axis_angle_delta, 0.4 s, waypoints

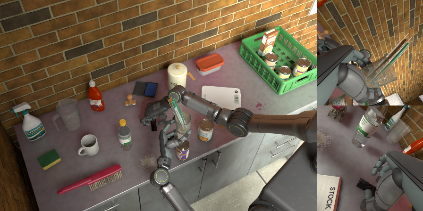R 806 -19 27, 2 1 -100, 62 79 2, 26, tips 20 25 128, 20 86 130, 7 52 88, -12 48 79, -26 47 71. L 588 3 260, -17 -95 26, -98 18 0, 61, tips 18 -20 148, 28 -106 151, 8 -92 150, -12 -51 67, -26 -50 60. Camera 52 666 1492, 45 -43 -79, -70 -72 -1

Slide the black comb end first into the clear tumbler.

right position: -0.1 -0.1 -0.6; gripper: 2.7; thumb: 0.0 -0.1 0.0; index: 0.0 0.0 0.0; middle: 0.0 0.0 0.1; ring: 0.0 0.0 0.0; little: 0.0 0.0 -0.1
left position: 0.0 -0.1 0.0; rotation: 0.35 -0.40 0.84 0.5; gripper: 4.5; thumb: 0.2 -2.4 -0.5; index: 0.0 0.3 0.0; middle: -0.1 2.0 -0.5; ring: 0.0 0.0 0.0; little: 0.1 0.1 0.0
